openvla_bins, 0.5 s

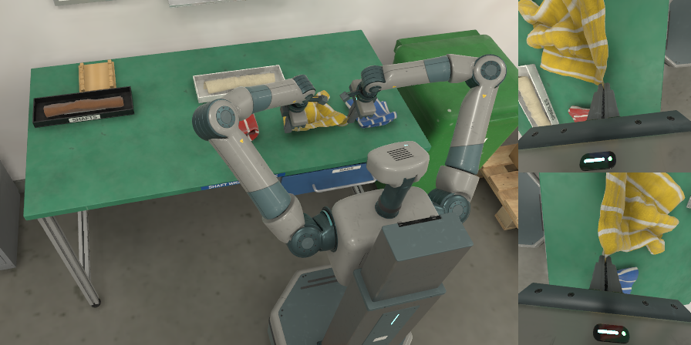R 335 -197 1756, -10 38 92, -22 -91 35, 2. L 103 -157 1712, -10 39 92, 22 91 -36, 2. Base. Camera 2195, 5 -60 -80

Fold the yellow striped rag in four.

137 177 126 103 133 123 0 137 178 126 104 132 125 0 128 128 128
